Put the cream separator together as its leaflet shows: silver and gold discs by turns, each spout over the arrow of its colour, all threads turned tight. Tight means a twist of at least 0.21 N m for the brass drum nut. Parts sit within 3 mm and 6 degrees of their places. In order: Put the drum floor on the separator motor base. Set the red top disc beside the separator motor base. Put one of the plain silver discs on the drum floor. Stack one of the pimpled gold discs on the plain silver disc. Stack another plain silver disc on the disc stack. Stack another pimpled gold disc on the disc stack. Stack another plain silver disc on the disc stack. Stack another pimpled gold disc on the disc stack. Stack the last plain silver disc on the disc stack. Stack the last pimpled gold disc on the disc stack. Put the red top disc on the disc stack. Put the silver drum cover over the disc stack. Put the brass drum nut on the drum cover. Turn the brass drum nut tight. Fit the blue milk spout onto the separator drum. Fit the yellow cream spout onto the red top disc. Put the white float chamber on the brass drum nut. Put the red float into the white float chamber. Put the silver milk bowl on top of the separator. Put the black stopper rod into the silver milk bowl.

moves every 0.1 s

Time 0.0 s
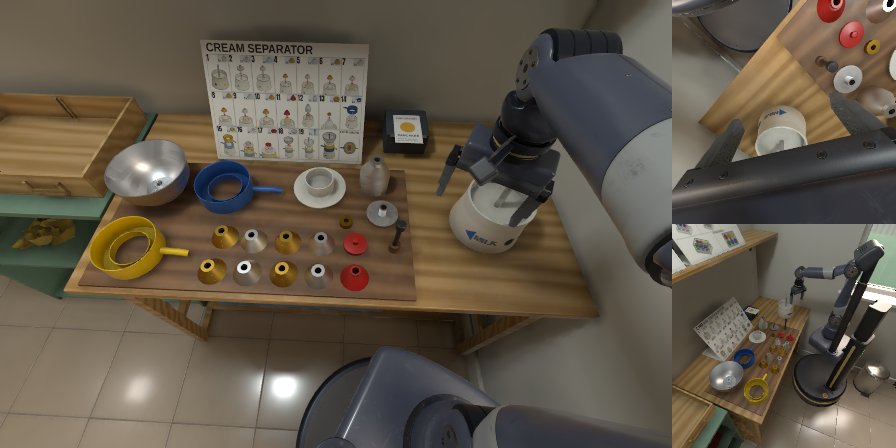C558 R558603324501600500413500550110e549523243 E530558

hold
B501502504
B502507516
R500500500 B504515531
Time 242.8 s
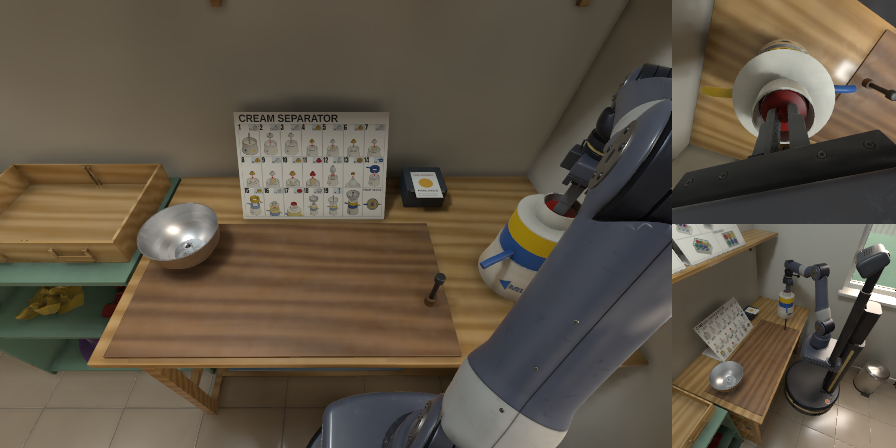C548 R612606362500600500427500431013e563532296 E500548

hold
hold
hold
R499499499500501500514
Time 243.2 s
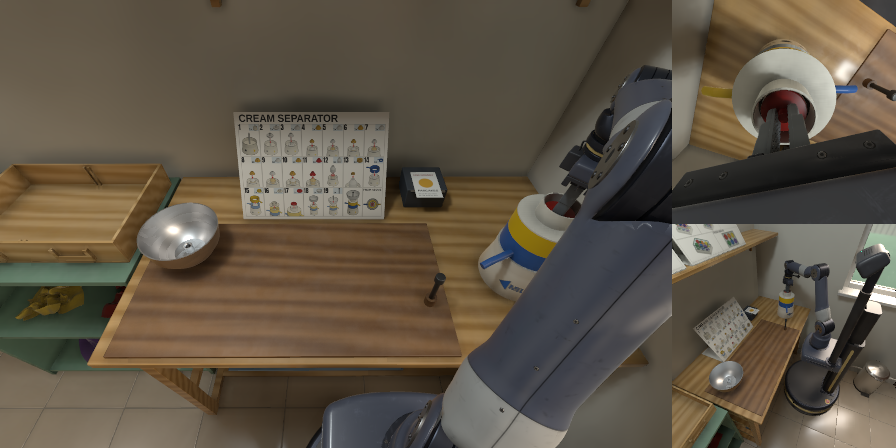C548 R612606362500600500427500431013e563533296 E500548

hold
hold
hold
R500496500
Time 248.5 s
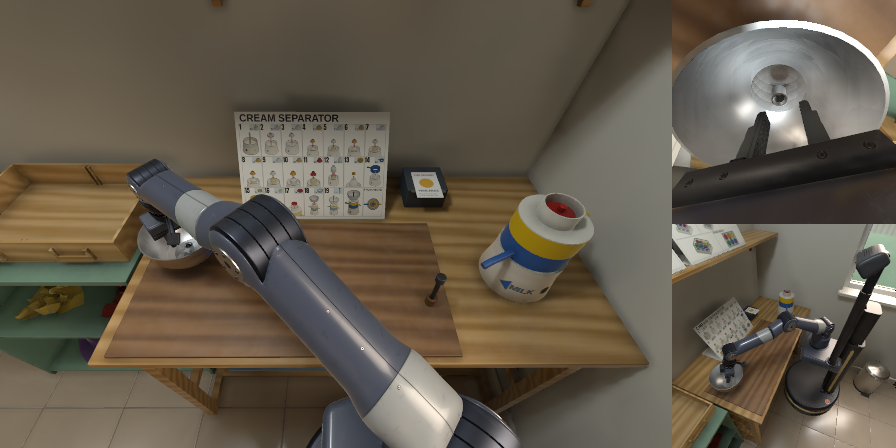C548 R402649378483597519427500431040e476574315 E500548

R502506501
R503512501
R502519501
R501520500
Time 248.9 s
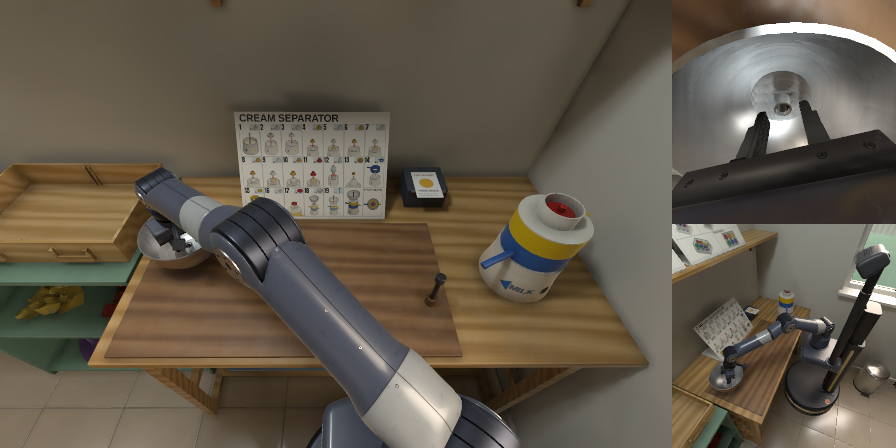C548 R402656378483597519427500431040e475576316 E500548

R501513499
R501506499
R501502499
R501500499
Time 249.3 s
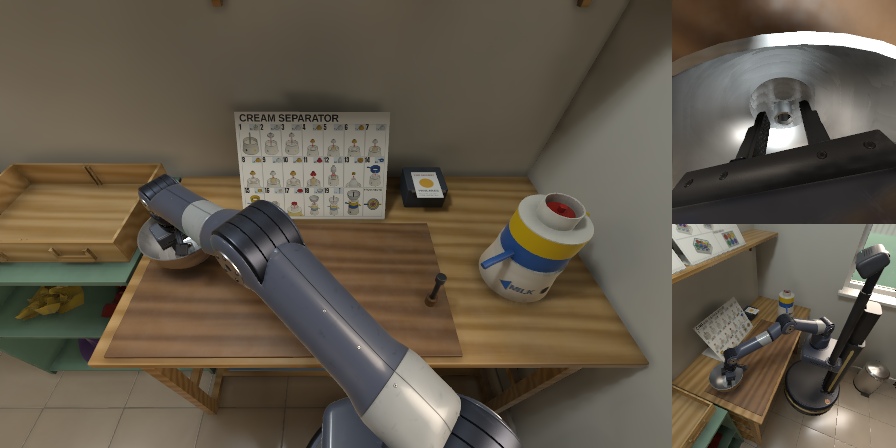C548 R402659378483597519427500431040e475578317 E500548

hold
R501499499500500501460
hold
hold
hold
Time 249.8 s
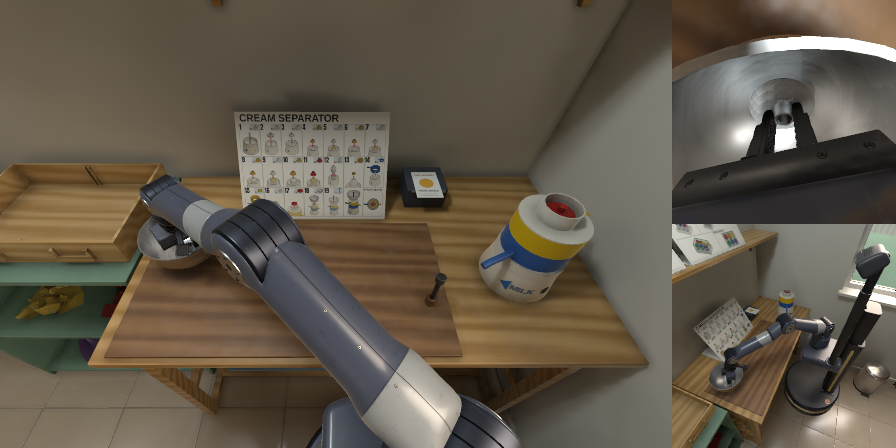C548 R402659378482597519427500431023e475577316 E500548

hold
hold
hold
R501499500500500500500
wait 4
R501499499
R502498498
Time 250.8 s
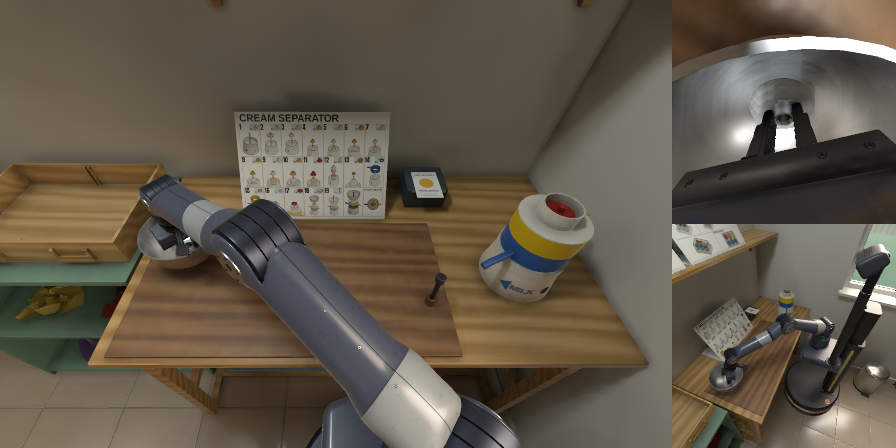C548 R402659378482597519427500431023e475577317 E500548

hold
R501498499
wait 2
R501493499
R503488499
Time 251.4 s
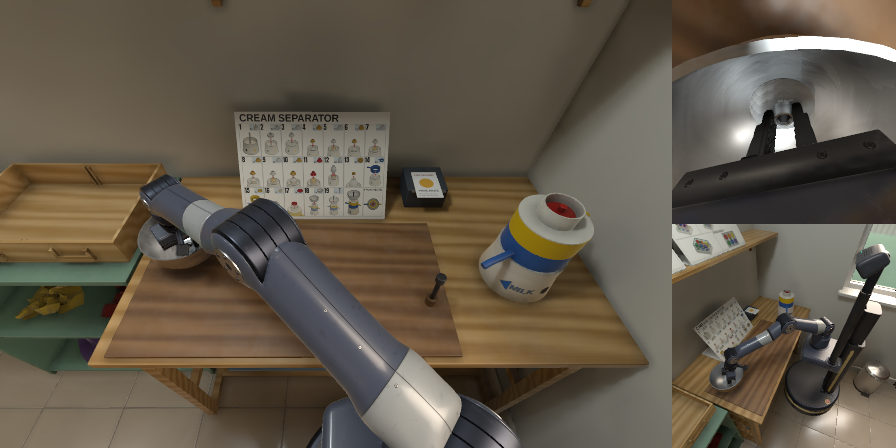C548 R403658378482597519427500431023e475577316 E500548

R512484498
R523481498
R535479497
R545479496
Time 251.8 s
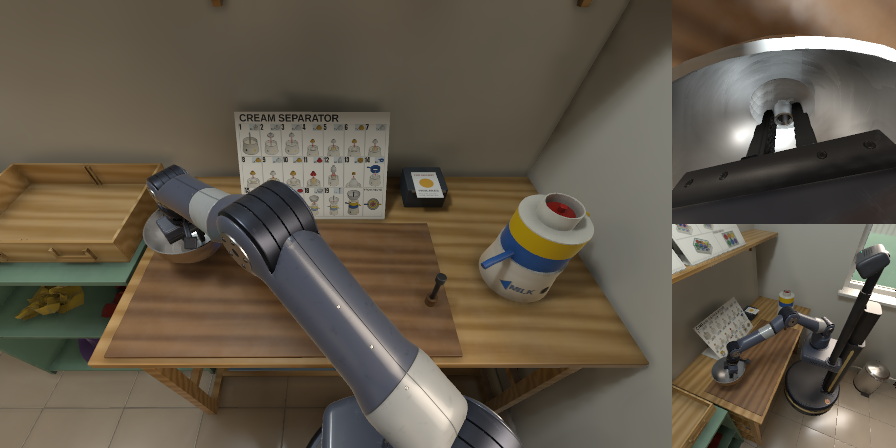C548 R411651378482597519427500431023e481566315 E500548

R551479495
R552480495
R552481495
R552481496
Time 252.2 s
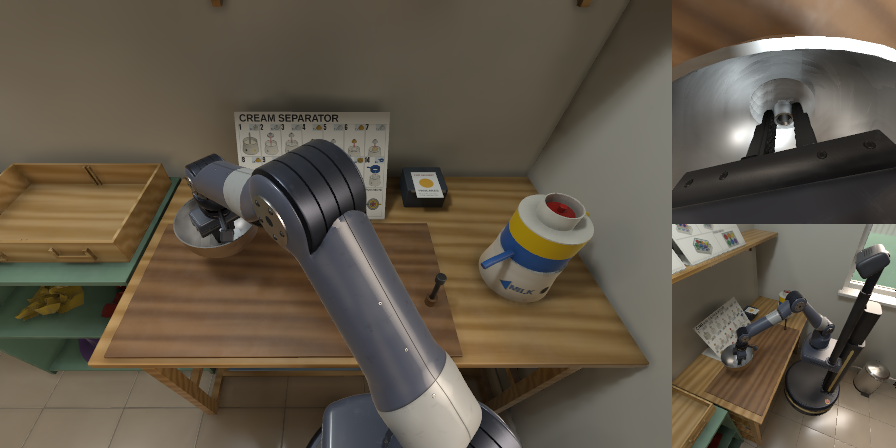C548 R433644376482596519427500431023e495549310 E500548

R552481496
R552481495
R551481495
R552481496
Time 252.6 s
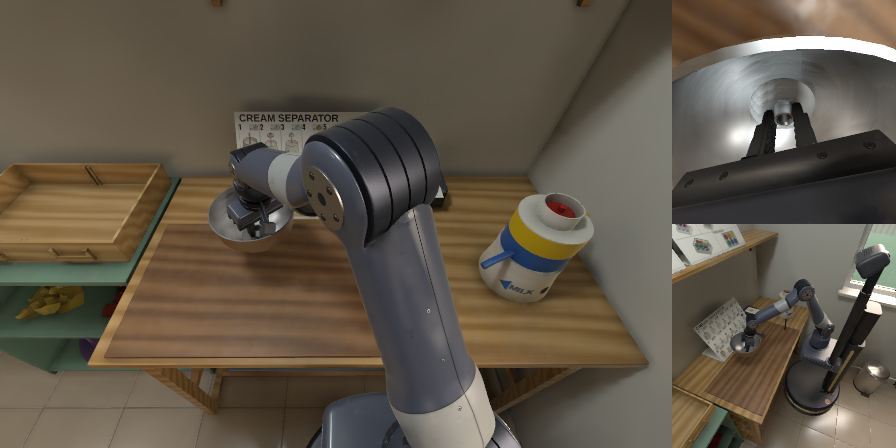C548 R455636374482597519427500431023e509538304 E500548

R552481496
R552482496
R552481496
R551481496
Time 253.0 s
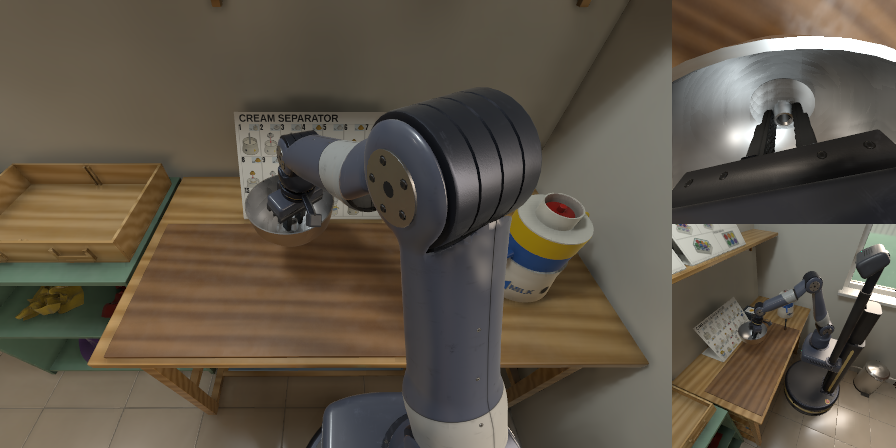C548 R477629373482597519427500431023e522531297 E500548

R553481496
R552482495
R551482496
R551482496
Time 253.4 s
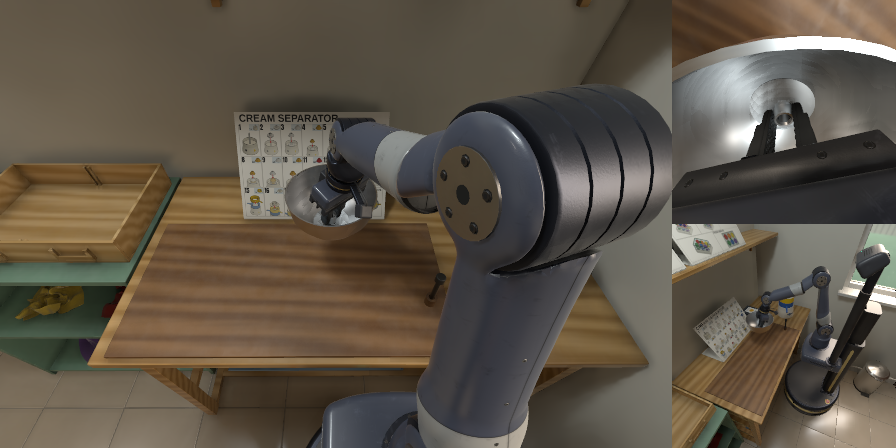C548 R499621371482597519427500431023e531527289 E500548

R553482496
R552482496
R553482496
R552482496
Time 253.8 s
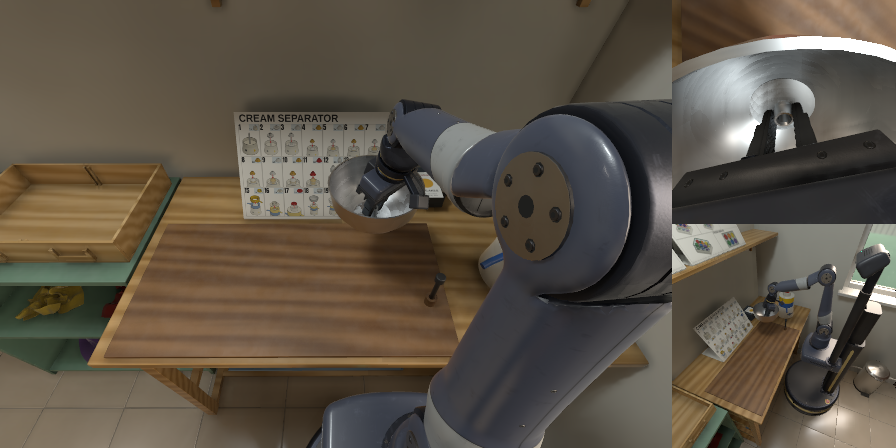C548 R522614369482597519427500431023e538525282 E500548

R553482496
R552482497
R553481497
R552482496500501500500
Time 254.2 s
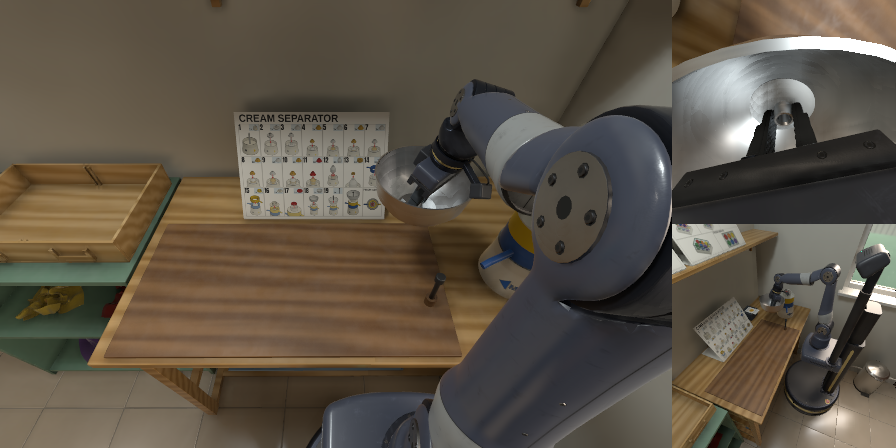C548 R544607368482597518427500431023e541524279 E500548

R553482496
R552482497
R552482497
R553483496
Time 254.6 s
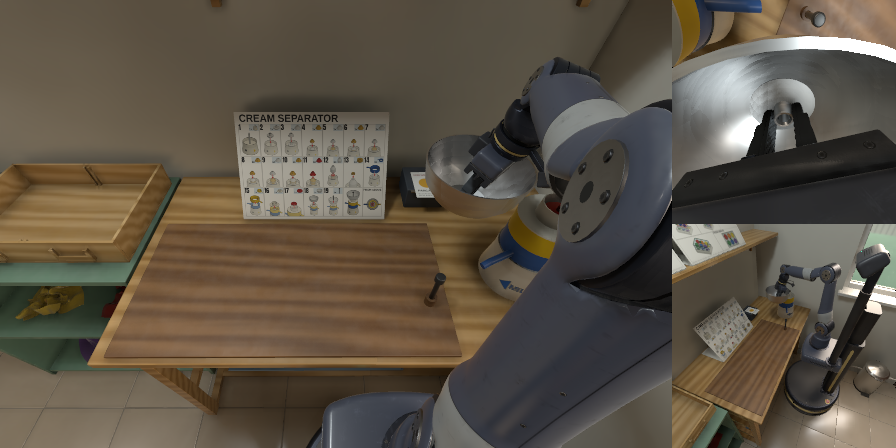C548 R566599366482597519427499432023e546525280 E500548

R553483496
R552483496
R552483496501500500500
R553484496
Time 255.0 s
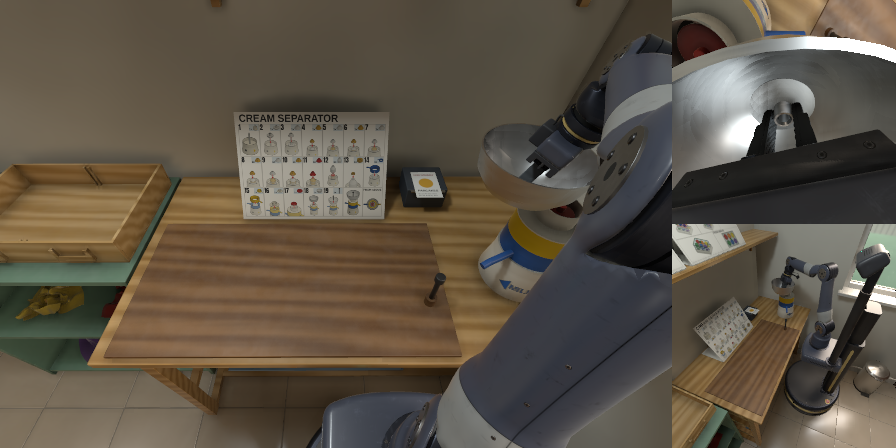C548 R588592364482596519427500432023e553526284 E500548

R551489496500500499500
R547496497
R537506497
R526514497
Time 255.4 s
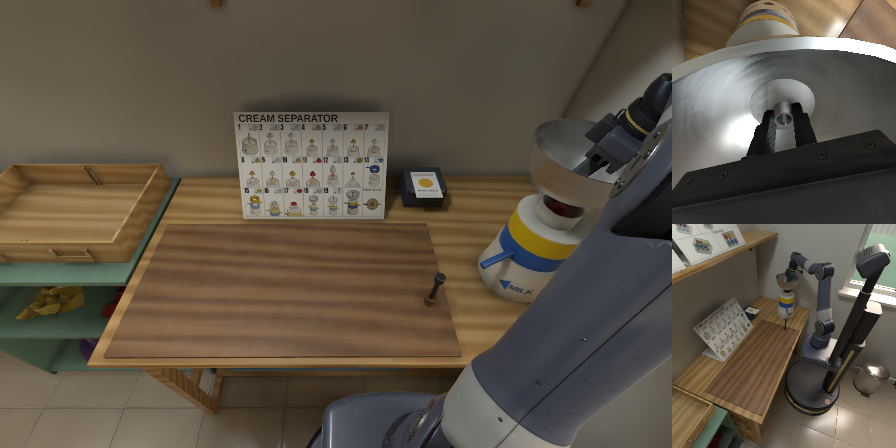C548 R608591363482597519427500432023e563530290 E500548

R514516498
R505514499
R501507500
hold
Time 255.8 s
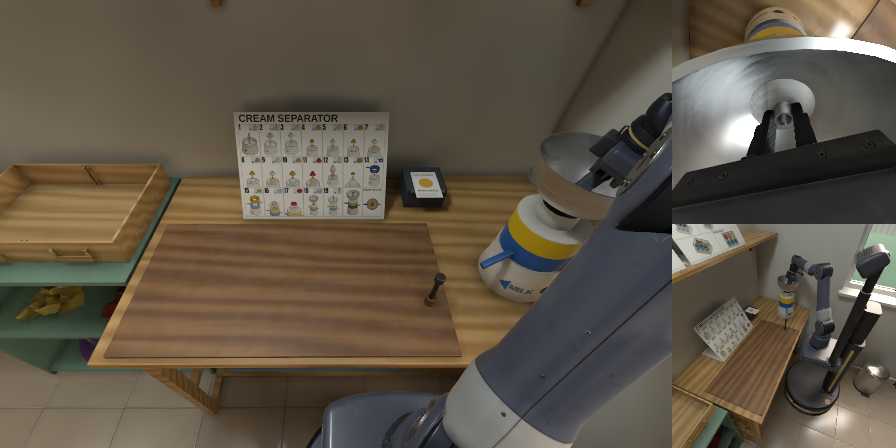C548 R612597363483597519427500432023e565531291 E500548

hold
R499499499
hold
R498501499
R498502500
R498504500
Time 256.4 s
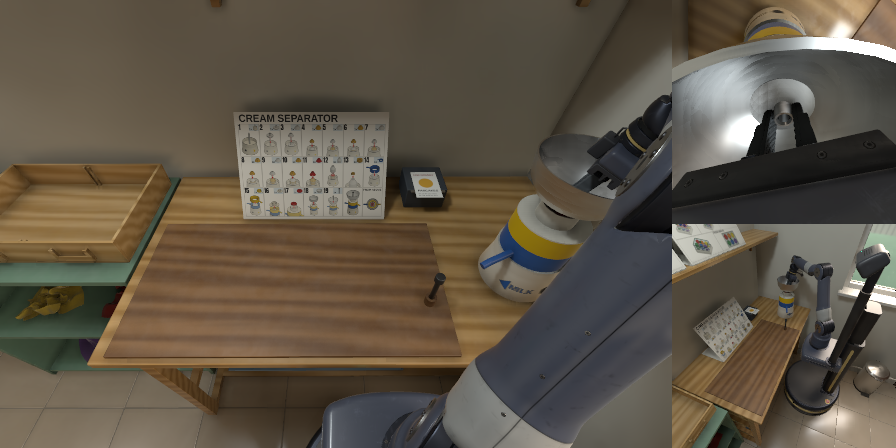C548 R611597363483597519427500432023e565531291 E500548

R499506499
R500506499
R500505499
hold
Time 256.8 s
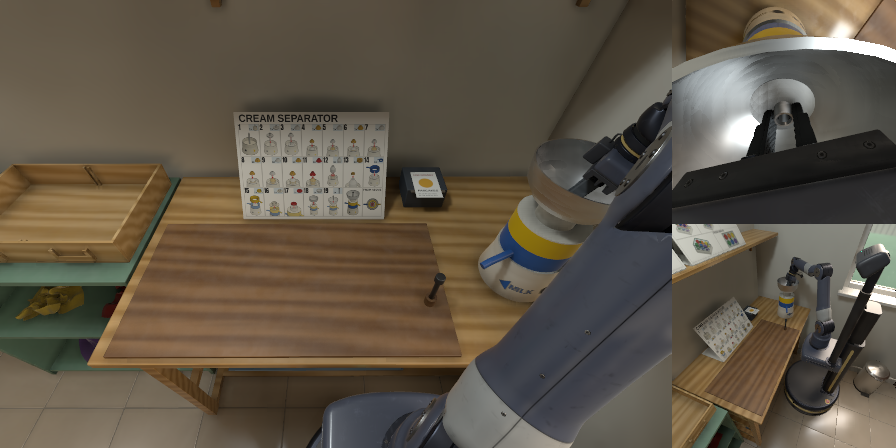C548 R611600363483597519427500432023e565531292 E500548

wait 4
R499499500
hold
R499499500
hold
hold
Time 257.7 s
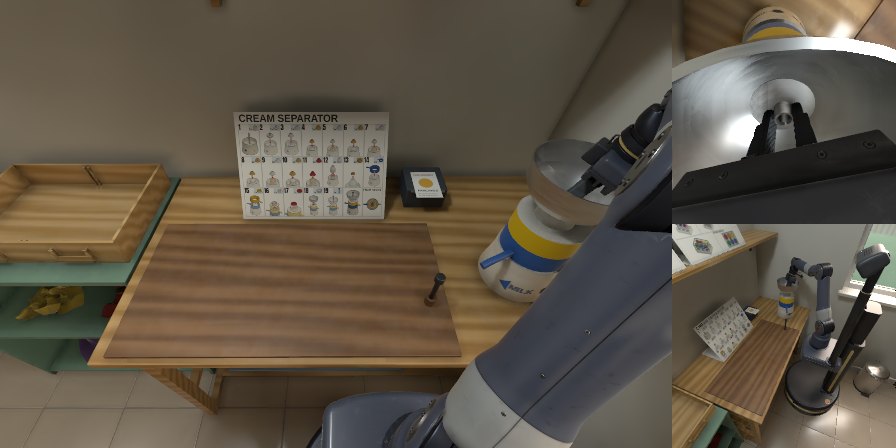C548 R611600363483597519427500432023e565531292 E500548

R500499499500500500514
hold
hold
R499500500
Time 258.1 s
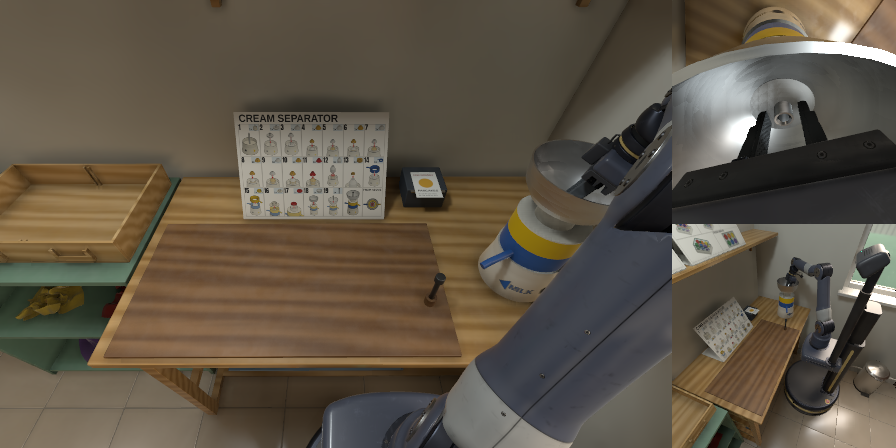C548 R611600363483597519427500432037e565531292 E500548

R499497500
R500490500
R499477499
R496464498501500501500
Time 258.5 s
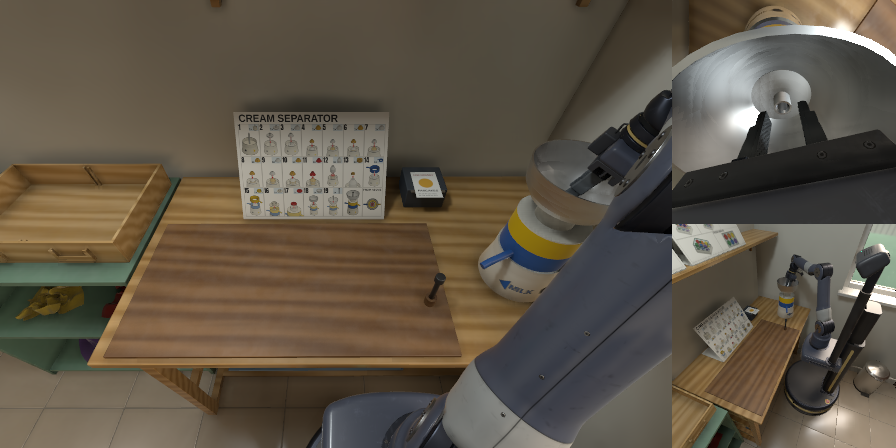C548 R611594363483597519427500432037e565531291 E500548

R488456495502500502500
R479454492503501503500
R467461489504501504500
R456472485505502505500
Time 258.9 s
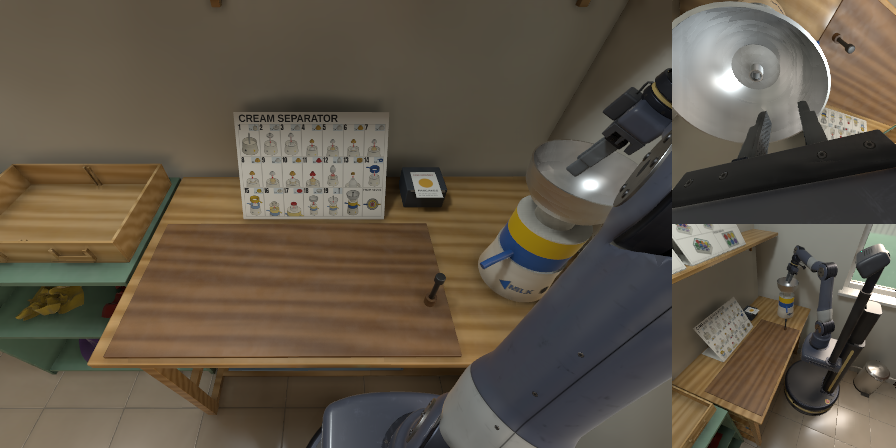C548 R600576359478595524426500433037e558528285 E500548

R449483482507502506500
R447491481507502506500
R446496481507502507500
R446498482507502507500
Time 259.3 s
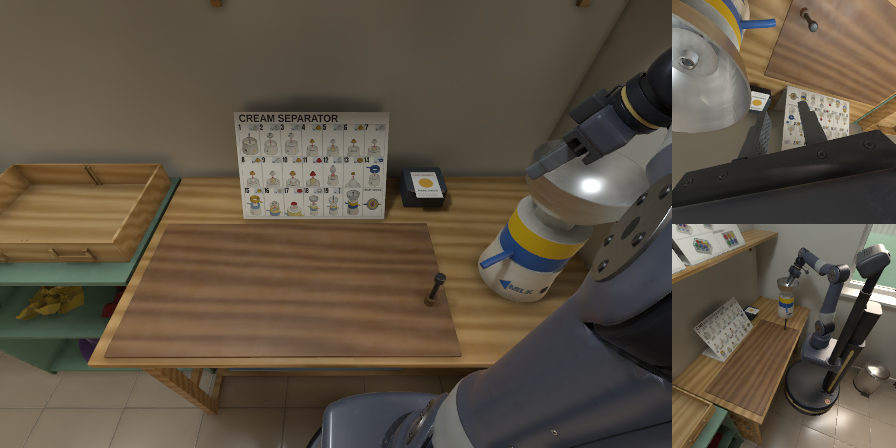C548 R577573351471589535424500436037e543523269 E500548

R449504482507502506500
R453513483507502506500
R462524486505502505500
R473534490504501504500
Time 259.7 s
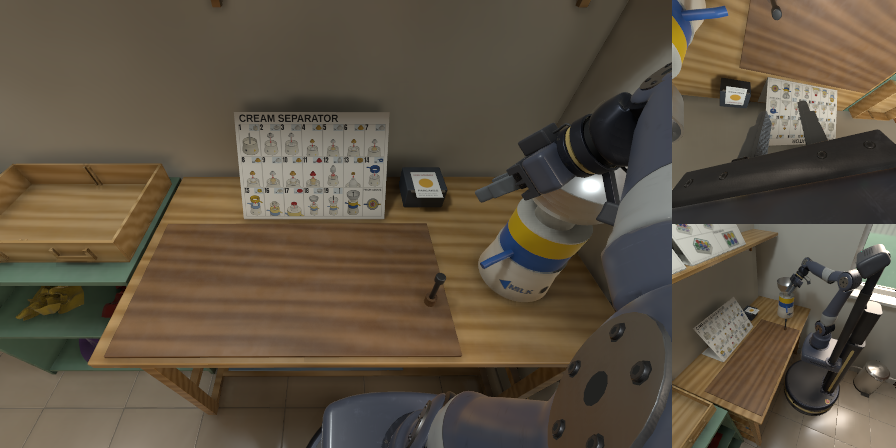C548 R558581345466583544422500438037e531524253 E500548

R484541494
R492543497501500501500
R497545499
R500546499
